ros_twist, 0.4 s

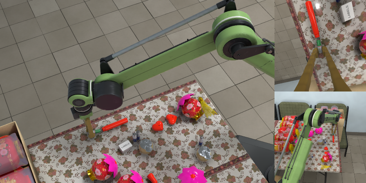R 846 334 30, -4 -2 -100, -68 74 2, 13. Camera 368 1065 1430, 21 -56 -80, -94 -34 -1

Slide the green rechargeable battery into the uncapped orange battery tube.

twist: {linear: {x: -0.005, y: 0.002, z: -0.005}, angular: {x: -0.01, y: -0.02, z: 0.08}}
gripper: {position: 0.009}
